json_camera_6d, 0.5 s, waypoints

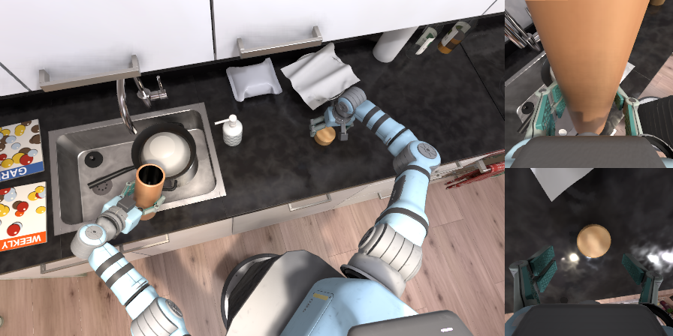R 273 -138 1082, -5 24 97, 100 -6 7, 108. L -302 72 873, 27 -39 88, 83 55 -1, 71. Camera 1052, 7 -32 -94
{"right": {"position": [0.273, -0.138, 1.082], "rotation": [-0.077, -0.969, 0.233, 0.996, -0.063, 0.069], "gripper": 0.108}, "left": {"position": [-0.302, 0.072, 0.873], "rotation": [0.481, -0.735, -0.478, 0.833, 0.553, -0.010], "gripper": 0.071}}

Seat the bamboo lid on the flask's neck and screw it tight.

{"right": {"position": [0.284, -0.141, 1.095], "rotation": [-0.133, -0.975, 0.180, 0.991, -0.127, 0.045], "gripper": 0.108}, "left": {"position": [-0.302, 0.072, 0.872], "rotation": [0.481, -0.735, -0.478, 0.834, 0.552, -0.009], "gripper": 0.062}}
